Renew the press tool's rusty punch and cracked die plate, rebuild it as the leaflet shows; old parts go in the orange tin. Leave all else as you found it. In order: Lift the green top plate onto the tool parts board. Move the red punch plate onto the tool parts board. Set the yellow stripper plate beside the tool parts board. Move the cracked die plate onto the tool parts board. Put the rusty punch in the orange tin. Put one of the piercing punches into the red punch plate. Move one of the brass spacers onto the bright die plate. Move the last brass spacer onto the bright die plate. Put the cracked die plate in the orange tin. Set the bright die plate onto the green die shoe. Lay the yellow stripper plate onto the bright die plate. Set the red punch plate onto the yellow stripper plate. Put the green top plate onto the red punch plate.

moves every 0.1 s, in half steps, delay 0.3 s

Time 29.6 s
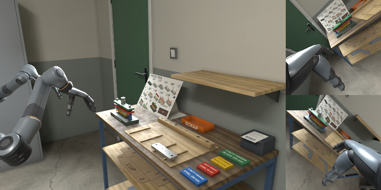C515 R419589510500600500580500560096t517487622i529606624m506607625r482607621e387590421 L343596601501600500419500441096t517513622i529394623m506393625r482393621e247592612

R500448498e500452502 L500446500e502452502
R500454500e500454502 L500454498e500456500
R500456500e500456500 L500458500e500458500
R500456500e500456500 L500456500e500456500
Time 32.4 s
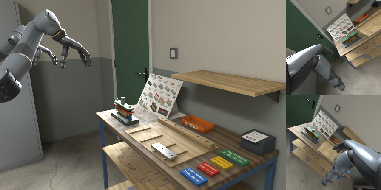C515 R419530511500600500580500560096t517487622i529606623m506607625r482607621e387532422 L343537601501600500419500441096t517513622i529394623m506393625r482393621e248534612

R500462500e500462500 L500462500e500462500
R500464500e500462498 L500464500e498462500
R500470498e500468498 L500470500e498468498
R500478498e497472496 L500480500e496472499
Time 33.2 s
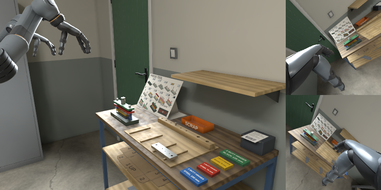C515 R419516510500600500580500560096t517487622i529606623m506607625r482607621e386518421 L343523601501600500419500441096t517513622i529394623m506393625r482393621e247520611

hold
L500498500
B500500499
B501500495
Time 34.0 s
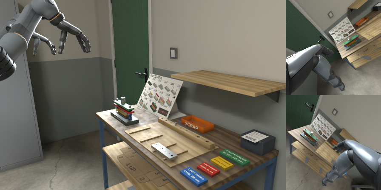C515 R419515509500600500581500559096t517487622i529606623m506607625r482607621e386518419 L345523600501600500418500442096t517513622i529394623m506393625r482393621e249520612

B505500449
B506500442
B506500436
R500498498 L500500498 B507500430
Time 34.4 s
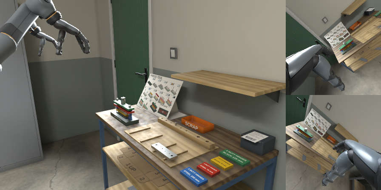C515 R423515490500600500587500549096t517487622i529606623m506607625r482607621e378518406 L361523591501600500412500453096t517513622i529394623m506393625r482393621e267520615

B507499425
R499500496 B508499422
L502498498 B508499420
B508499418
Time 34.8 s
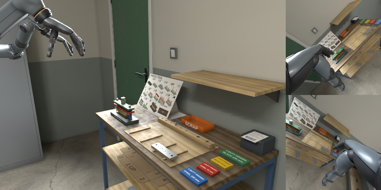C515 R424515461500600500596500530096t517487622i529606623m506607625r482607621e363518387 L384523572500600499404500472096t517513622i529394623m506393625r482393621e297520614

B508499417
B508499418
B508499421
B507499425
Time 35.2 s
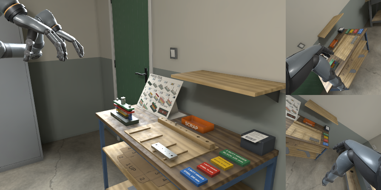C515 R417516425500600500600500505096t517487622i529606623m506607625r482607621e340518369 L405523543500600499400500496096t517513622i529394623m506393625r482393621e331520605

B507499429
B507499434
B506499441
B505499449
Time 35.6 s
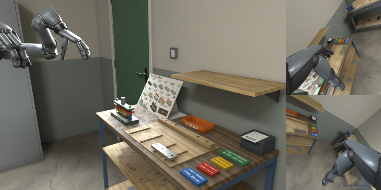C515 R403516395500600500598500482096t517487622i529606623m506607625r482607621e315518358 L418523512500600499402500519096t517513622i529394623m506393625r482393621e361520590

R500498502 L498500502 B504499456
B503500464
L499500504 B503500473
R501500504 B502500482
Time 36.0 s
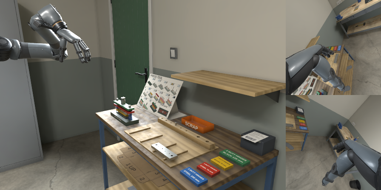C515 R389515376500600500594500467096t517487622i529606623m506607625r482607621e296518354 L423523489500600499406500535096t517513622i529394623m506393625r482393621e379520575

B501500491
R503500504 L501500504 B502500498
R501498504 B507500503
B515500506
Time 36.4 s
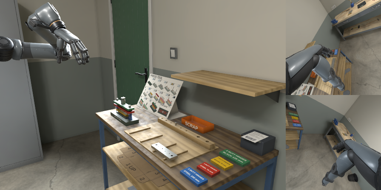C515 R383516369500600500592500461096t517487622i529606623m506607625r482607621e289518353 L424523480500600499409500541096t517513622i529394623m506393625r482393621e385520569

B522500509
B529500512
B535500515
B542501517
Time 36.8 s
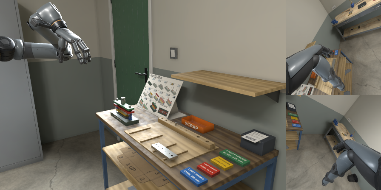C515 R389515369500600500592500462096t517487622i529606623m506607625r482607621e296518351 L428523480500600499408501540096t517513622i529394623m506393625r482393621e389520568

B547501518
B552501519
B556501519
B560501521
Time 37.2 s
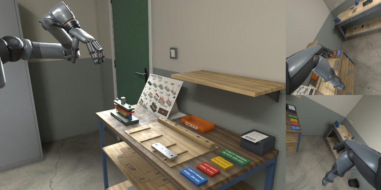C515 R411515367500600500594500466096t517487622i529606623m506607625r482607621e318518345 L445523480500600499406500535096t517513622i529394623m506393625r482393621e401520566

B563501521
B566501522
R502500502 B567502523
B568502524
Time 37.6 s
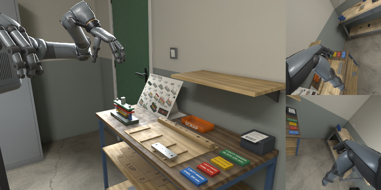C515 R441515365500600500596500472096t517487622i529606623m506607625r482607621e350518337 L469523479500600499405500530096t517513622i529394623m506393625r482393621e420520563

B568502523
B568502521
B566502521
B564501520
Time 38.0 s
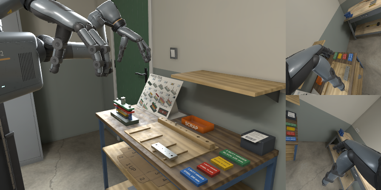C515 R477515365500600500598500479096t517487622i529606623m506607625r482607621e388518332 L497523482500600499403500523096t517513622i529394623m506393625r482393621e442520562

B561501519
L496498503 B558501519
B553501519
L496498501 B549501516
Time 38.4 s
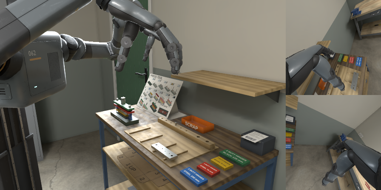C515 R511516367500600500599500485096t517487622i529606623m506607625r482607621e424518328 L523523485500600499401500517096t517513622i529394623m506393625r482393621e463520561

R496498501 B543501514
B537501512
B531501510
B525501507
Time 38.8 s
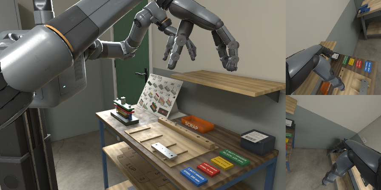C515 R537516371500600500600500490096t517487622i529606623m506607625r482607621e452518327 L543523489500600499401500512096t517513622i529394623m506393625r482393621e478520562

B518501504
B511500502
hold
hold
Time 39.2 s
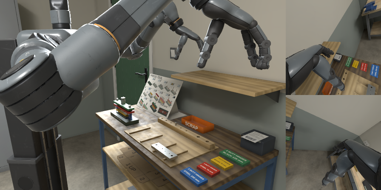C515 R550516373500600500600500493096t517487622i529606623m506607625r482607621e466518327 L553523491500600499400500509096t517513622i529394623m506393625r482393621e487520563

hold
R496498501
hold
hold
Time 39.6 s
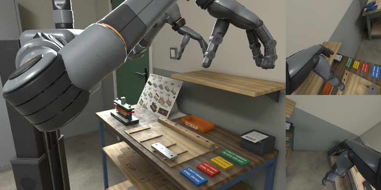C515 R550515373500600500600500493096t517487622i529606623m506607625r482607621e467518327 L553523491500600499400500509096t517513622i529394623m506393625r482393621e488520563

hold
hold
hold
L494496513t500497501i500503501m500503500r500503500
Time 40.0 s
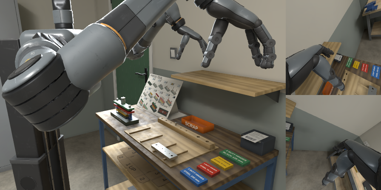C515 R551515373500600500600500493096t517487622i529606623m506607625r482607621e467518327 L554523491500600499400500509096t517513622i529394623m506393625r482393621e488520563

L491496528t500492502i499508501m500509500r501509500
L481512550t500489501i499511501m500512500r501512500
L472530570500498500500t500489501i499512500m500512500r501512500
L464542582500496500500t500488500i499511500m500512500r501512500e411534534
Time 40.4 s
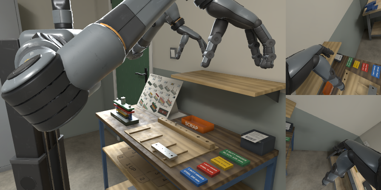C515 R551515373500600500600500493096t517487622i529606623m506607625r482607621e467518327 L552523494500600499400500509096t517510623i529398625m506396625r482397621e485520564

L463544586500494500500t500494500i500501500m500502500r501506500e411554524
L463546586500492502500t500486501i499507501m500504500r501506500e413562514
L462546584500492502500t500499500i500502500m500502500r500502500e413568503
L460548584502490502500t500497500m500505500r500503500e415570493
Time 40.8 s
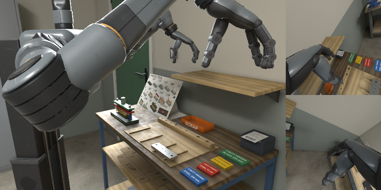C515 R551515374500600500600500493096t517487622i529606623m506607625r482607621e467518327 L546531511501600499400501506069t517496624i527411625m506410625r484411621e467527572

L458546581502490502500i500502499m500504500e418564486
L465536563500490502500t501483499i499509500m500505500
L475524543500492502500t500501500i500501500m500502500
L484520533t499502500i500499500e463508497
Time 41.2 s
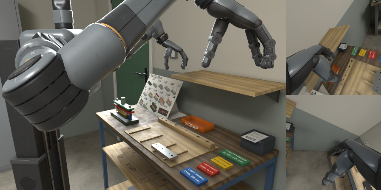C515 R551515373500600500600500493096t517487622i529606623m506607625r482607621e467518327 L537540530501600499400501499062t517492624i527413625m506413625r484414621e448542571

L486520533500494500500m500499500e445474510
L482520536500494500500i500499500e416410527
L477522539500494500500e405378525
L471524542500492500500e418400509
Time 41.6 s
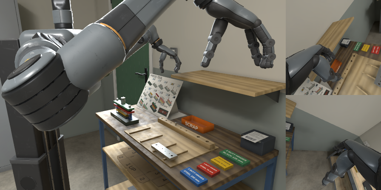C515 R551515373500600500600500493096t517487622i529606623m506607625r482607621e467518327 L533545538500600499400500494058t517490624i527415625m506415625r484414621e437543570

L469528544500490500500e436448493
L467534553500490500500
L460542568500486500500e439540468
L449546580500484500500e439572454
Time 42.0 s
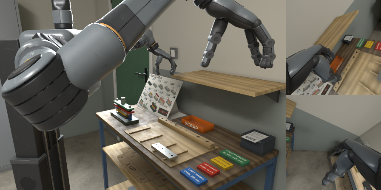C515 R550515374500600500600500493096t517487622i529606623m506607625r482607621e468518327 L527550547501600499401500488059t516491624i527415625m506415625r484414621e419524573

L445548579500484502500e443562453
L445548577500484502500e451552452
L444546575500484502500e456550449
L444546573500484500500e458542449
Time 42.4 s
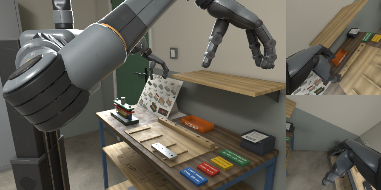C515 R551515373500600500600500493096t517487622i529606623m506607625r482607621e467518327 L517560564501600499403500477059t516491624i527415625m506415625r484414621e406535564

L442546573502484500500e468546447
L440546574502486502500e473540450
L440546572500486502500e476526458
L440546572500486500500e486534456
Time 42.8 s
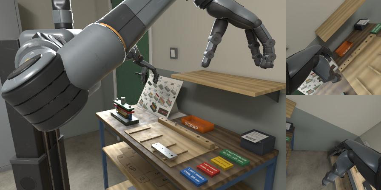C515 R551515373500600500600500493096t517487622i529606623m506607625r482607621e467518327 L505570580501600499406500466059t516491624i527415625m506415625r484414621e397545553

L438546570500488500500e491532459
L437546568500488500500
L433546569500488502500
L433546567500490502500
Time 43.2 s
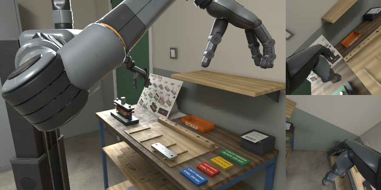C515 R551515373500600500600500493096t517487622i529606623m506607625r482607621e467518327 L491580596501600499410500457059t516491624i527415625m506415625r484414621e393552544

L431546565502492500500
L430546563502494500500
L430544563
L439538554500498500500
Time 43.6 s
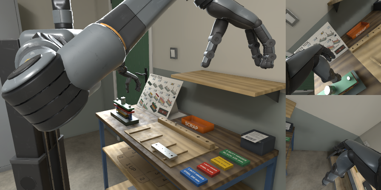C515 R551515373500600500600500493096t517487622i529606623m506607625r482607621e467518327 L477590610500600499413500450059t516491624i527415625m506415625r484414621e391552540

L454530539500498500500
L472518525
L488508510
hold
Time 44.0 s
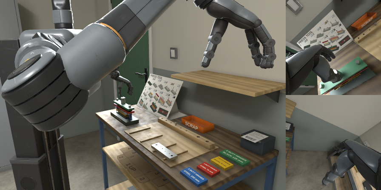C515 R551515374500600500600500493096t517487622i529606623m506607625r482607621e467518327 L464599622501600499415500448059t516491624i527415625m506415625r484414621e390552540

hold
hold
L498520502r500502500
L497544505502498500500t501492500i500505500m500503500
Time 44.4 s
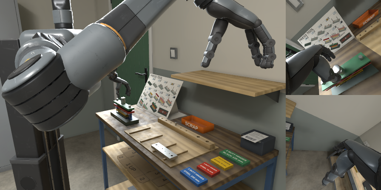C515 R551515373500600500600500493096t517487622i529606623m506607625r482607621e467518327 L462600623501600499415500448059t516491624i527415625m506415625r484414621e390552540

L498558502t500500499i500502500m500502500
L498562502t501493500i500504500m500503500r500501500
L498554502t500503500i500499500m500501500
L500544500t500498500i500503500m500503500r500503500
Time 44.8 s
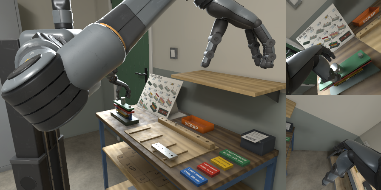C515 R551515373500600500600500493096t517487622i529606623m506607625r482607621e467518327 L462608624501600500415501447053t517487624i527418625m506417625r484416621e392555539

L500526498t500494500i499508500m500508500r501508500
L500510498t500493500m500509500r501508500
L500502500t500493499i500502499m500501499
Lt501483497i500506499m500501499r500502500
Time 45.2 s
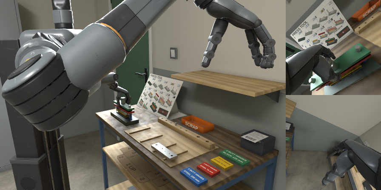C515 R551515373500600500600500493096t517487622i529606623m506607625r482607621e467518327 L461617624501600500415501447049t517486624i526421625m506420625r484419621e394557538

Lt502471493i499513497m500504498r500504499
Lt503470492i499515497m500506498r500505499
L502496502t503467491i499519496m500511498
L500480500
L500460500
L500438500
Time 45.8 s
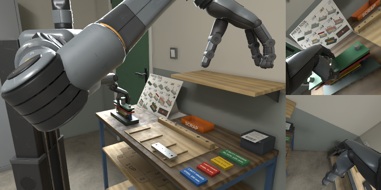C515 R551515373500600500600500493096t517487622i529606623m506607625r482607621e467518327 L461618624501600500415501447042t517482623i526424624m506423624r485423621e394558538

L502426498
L503416491
L509424484
L526452465
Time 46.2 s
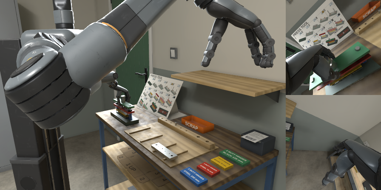C515 R551515374500600499600500493096t517487622i529606623m506607625r482607621e467518327 L461611624501600500415500447042t517483624i526424625m506424625r485424621e392555538

L544484441
L559498422
L568498413
L569498408
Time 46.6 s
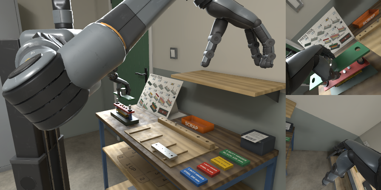C515 R551515374500600500600500493096t517487622i529606623m506607625r482607621e467518327 L465600619501600500415500447042t517483624i526424625m506424625r485424621e389553536

L569498408
L569500410
L568500413
L566500413
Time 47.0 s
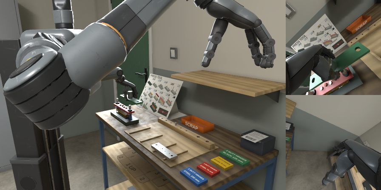C515 R551515374500600500600500493096t517487622i529606623m506607625r482607621e467518327 L479602601500600500415500447042t517483624i526424625m506424625r485424621e391560530

L564504417e534538474
L554526427e535538469
L546550439e521522482
L539568444500502500500e513512494
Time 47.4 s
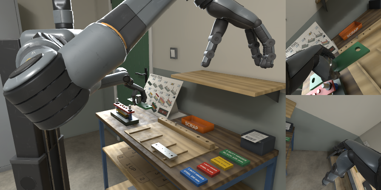C515 R551515374500600500600500493096t517487622i529606623m506607625r482607621e467518327 L494604582500600500415500447042t517483624i526424625m506424625r485424621e397567525

L539574446e514510499
L539578446e520514496
L537574449e524516498
L529560456e519510505
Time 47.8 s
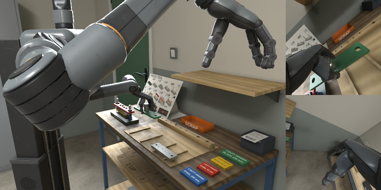C515 R551515374500600500600500493096t517487622i529606623m506607625r482607621e467518327 L504618569500600500415500447042t517483624i526424625m506424625r485424621e402572522

L519538470e514508501
L507514484e510504498
L501498496e502502500
Le500498502
